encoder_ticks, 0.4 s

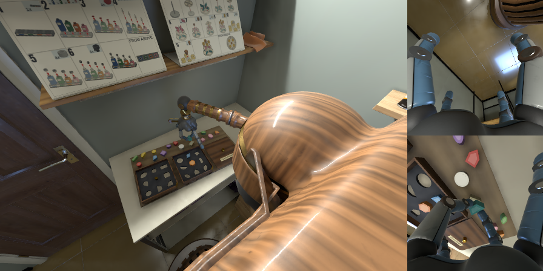R joints 72 60 -87 93 61 -95 114, 638 -496 91, -3 0 -100, -8 -100 1, 21, tips 0 -20 179, 142 0 161, 0 21 179, -140 0 163. L joints 24 76 91 140 -80 -100 -73, 89 612 264, 0 0 -100, 0 -100 0, 195, tips 0 110 179, 110 0 179, 0 -110 179, -110 0 179. Torso joints 461. Base. Head -47 47. Camera 90 -59 855, 46 -50 -73, -73 -68 0
2867,2735,1054,3108,2739,964,3347,21,0,-20,179,142,0,161,0,21,179,-140,0,163,2316,2912,3078,3639,1133,905,1222,195,0,110,179,110,0,179,0,-110,179,-110,0,179,461,0,0,2048,1514,2583

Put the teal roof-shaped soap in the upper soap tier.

2853,2775,953,3244,2761,988,3004,20,0,-19,179,142,0,161,0,21,179,-144,0,160,2316,2913,3076,3639,1130,905,1222,195,0,110,179,110,0,179,0,-110,179,-110,0,179,460,0,0,2048,1515,2583
